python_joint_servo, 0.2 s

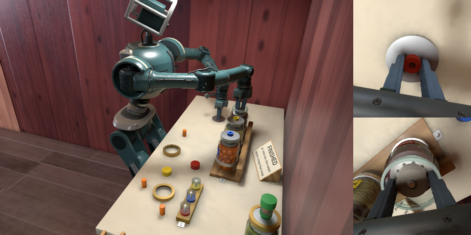R joints 91 -14 -95 53 -86 86 -91, 483 132 174, -1 0 -100, 39 92 0, 49. L joints 63 69 -92 118 68 -70 53, 347 300 23, 0 -1 -100, -1 100 -1, 25. Torso joints 402. Base. Camera 595 -1185 791, -29 83 -47, 94 34 2
right.servo_j([1.586, -0.244, -1.661, 0.917, -1.496, 1.506, -1.583])
right.gripper.move(0.049)
left.servo_j([1.097, 1.213, -1.613, 2.057, 1.186, -1.226, 0.927])
left.gripper.move(0.025)
torso.move(0.402)
base.move(0.000, 0.000, 0.000)

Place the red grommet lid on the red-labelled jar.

right.servo_j([1.588, -0.241, -1.660, 0.923, -1.497, 1.505, -1.580])
right.gripper.move(0.061)
left.gripper.move(0.022)
